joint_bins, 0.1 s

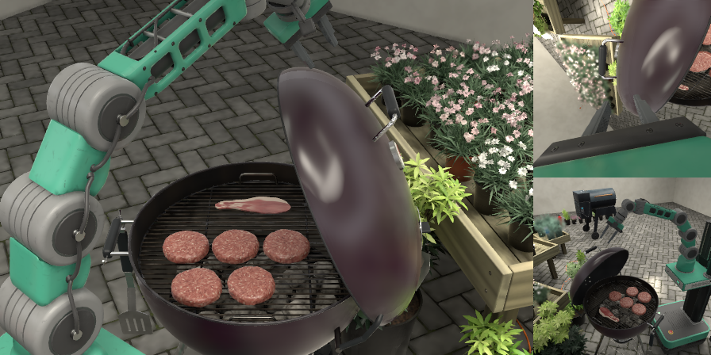R joints 5 14 10 55 -6 62 -67, 713 -40 1277, 62 -1 -79, -73 38 -58, 50. Torso joints 511. Camera -316 -666 1813, 66 49 -57, 58 -81 -1

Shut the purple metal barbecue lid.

136 133 128 126 120 123 141 115 128
